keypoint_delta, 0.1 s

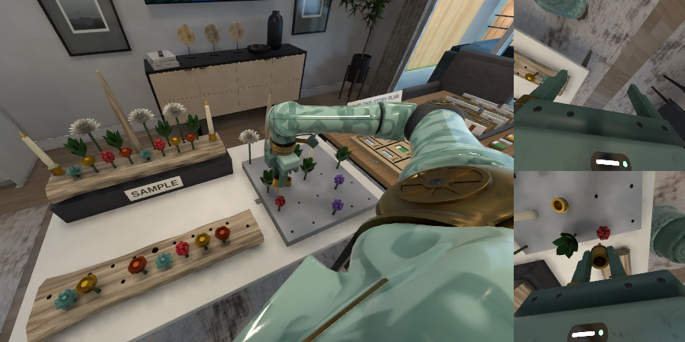R 68 450 424, 0 100 1, 40 0 -92, 29. L -500 296 -168, 0 100 0, -73 0 -68, 110. Base. Head -43 44. Camera 605, 0 70 72, 100 0 0

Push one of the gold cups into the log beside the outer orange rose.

R459513466501500494498500503 L500500500 B500500500 E500500
